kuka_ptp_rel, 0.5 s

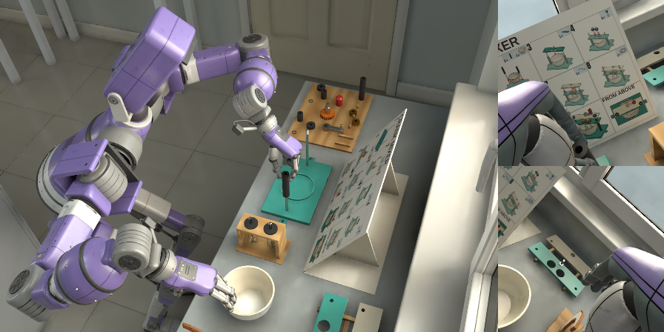R joints 144 99 -76 114 94 -85 11, 404 -433 253, 0 0 -100, 100 9 0, 96, tips 15 -12 123, 21 106 124, 4 106 125, -13 107 122. L joints 123 34 -77 120 60 -79 79, 507 -15 170, 0 -24 -97, -98 19 -4, 6, tips 16 -33 124, 16 -62 125, 7 -45 63, -10 -43 56. Torso joints 306. Base. Camera 696 -943 1287, -20 63 -75, 98 20 -8

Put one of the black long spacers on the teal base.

L: PTP_REL {A1 -9.11, A2 2.87, A3 -2.08, A4 1.52, A5 -9.10, A6 7.32, A7 2.01}
L: GRIP(0.0)
L: SET_thumb({thumb_x 0.5, thumb_y -7.8, thumb_z -2.1})
L: SET_index({index_x 1.3, index_y 8.5, index_z -3.0})
L: SET_middle({middle_x 0.0, middle_y 0.0, middle_z -1.2})
L: SET_ring({ring_x 0.0, ring_y 0.0, ring_z -1.3})
